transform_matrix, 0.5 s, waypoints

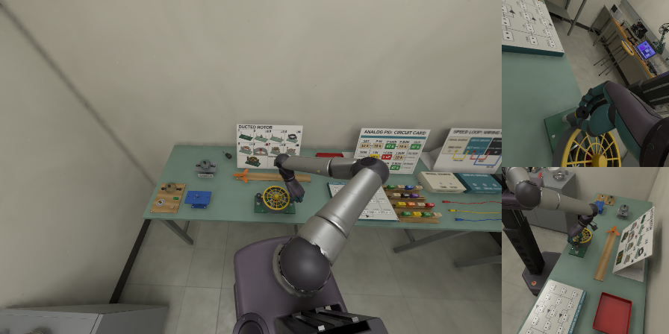R 404 -170 117, 0 0 -100, -87 -50 0, 21, tips 15 27 124, 24 64 126, 5 62 125, -10 41 58, -22 41 53. Base. Head -10 52. Camera 16 139 937, 61 -11 -79, -17 -99 0
matrix: 0.496 -0.868 0.004 0.404 -0.868 -0.496 -0.001 -0.170 0.003 -0.003 -1.000 0.117; gripper: 0.021; thumb: 0.015 0.027 0.124; index: 0.024 0.064 0.126; middle: 0.005 0.062 0.125; ring: -0.010 0.041 0.058; little: -0.022 0.041 0.053
base: 0.000 0.000 0.000
head: -0.173 0.907

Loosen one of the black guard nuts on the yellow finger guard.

matrix: 0.957 0.290 0.000 0.406 0.290 -0.957 -0.001 -0.170 -0.001 0.001 -1.000 0.118; gripper: 0.006; thumb: 0.017 0.042 0.120; index: 0.022 0.053 0.122; middle: 0.006 0.056 0.122; ring: -0.010 0.042 0.057; little: -0.022 0.042 0.051
head: -0.171 0.905
